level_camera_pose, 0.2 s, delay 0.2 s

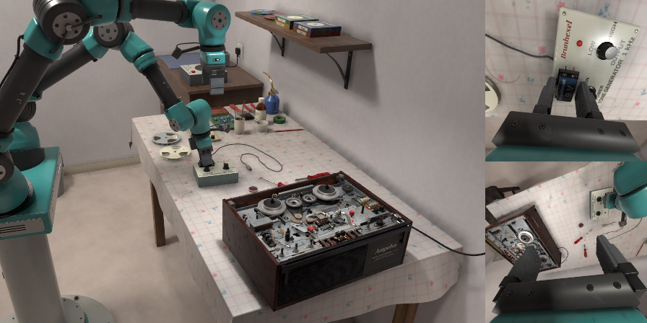R -79 396 1242, 0 100 0, -28 0 96, 94. L -121 750 1452, 14 99 4, 28 0 -96, 36. Camera 825, 1 46 89, 100 -2 0
R480599561500600500472500596094 L470687613514599504528500404036

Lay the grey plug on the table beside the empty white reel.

L473679614513599503540497408036
